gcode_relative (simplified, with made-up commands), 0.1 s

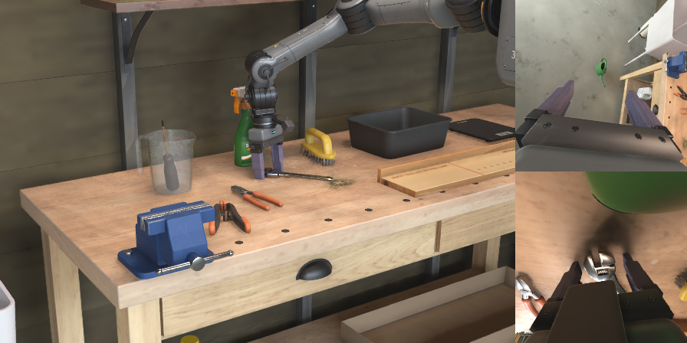R 298 -689 13, -4 9 -99, -93 -38 0, 78. L 410 349 364, 56 -15 -81, 3 -98 20, 94. Base. Camera 1374 958 653, -51 -80 -31, -84 54 0

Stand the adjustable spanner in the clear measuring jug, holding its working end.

T1 G91 G1 X0.0 Y0.0 Z0.0 A0.0 B0.0 C-0.2 S38.4
